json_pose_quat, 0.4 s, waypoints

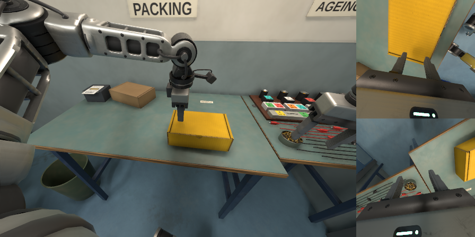R 450 -219 153, 17 4 -99, 0 100 4, 66. L 455 154 136, 16 5 -99, -95 -25 -16, 46. Base. Head 22 38. Camera 120 32 387, 73 29 -62, 37 -93 0
{"right": {"position": [0.450, -0.219, 0.153], "rotation": [0.084, 0.000, 0.996, 0.022], "gripper": 0.066}, "left": {"position": [0.455, 0.154, 0.136], "rotation": [0.068, -0.790, 0.608, -0.047], "gripper": 0.046}, "base": [0.000, 0.000, 0.000], "head": [0.383, 0.664]}

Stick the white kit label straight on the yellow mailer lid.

{"left": {"position": [0.462, 0.318, 0.130], "rotation": [0.168, -0.782, 0.589, -0.114], "gripper": 0.031}}
